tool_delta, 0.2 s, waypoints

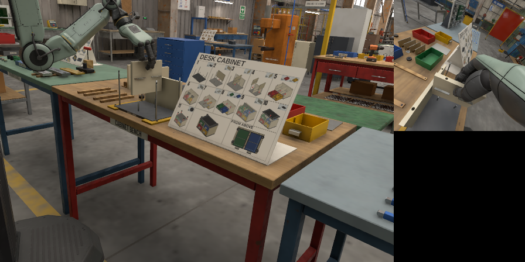R -188 175 1225, 18 97 15, 73 -3 -68, 7, tips 19 42 149, 31 67 151, 8 69 150, -13 52 68. Base. Camera 1233, 2 34 94, 100 -6 0

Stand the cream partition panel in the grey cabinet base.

R497500514500501501493t503516495i498491497m500494497r500499500 B500500500
